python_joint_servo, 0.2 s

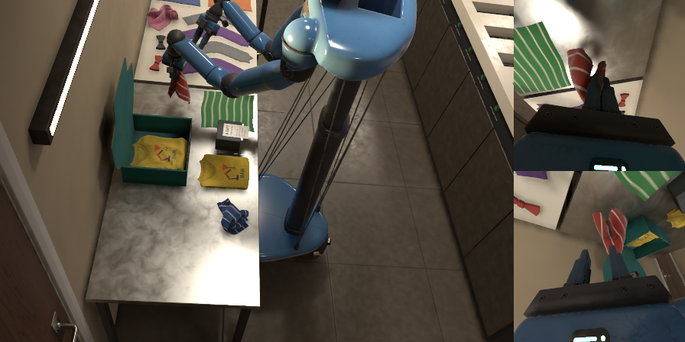R joints 19 15 105 36 -108 -61, 551 -243 283, 30 48 -82, -85 53 0, 35. L joints -28 37 64 4 -93 -67, 606 -75 217, 10 -12 -99, 99 -7 11, 7. Torso joints 813. Base. Camera 53 1448 1653, 4 -62 -79, -96 -23 13
right.servo_j([0.324, 0.270, 1.833, 0.622, -1.877, -1.071])
right.gripper.move(0.035)
left.servo_j([-0.482, 0.653, 1.118, 0.062, -1.624, -1.162])
left.gripper.move(0.007)
torso.move(0.813)
base.move(0.000, 0.000, 0.000)

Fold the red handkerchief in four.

right.servo_j([0.346, 0.273, 1.821, 0.654, -1.879, -1.105])
left.servo_j([-0.478, 0.625, 1.172, 0.072, -1.629, -1.005])
left.gripper.move(0.004)
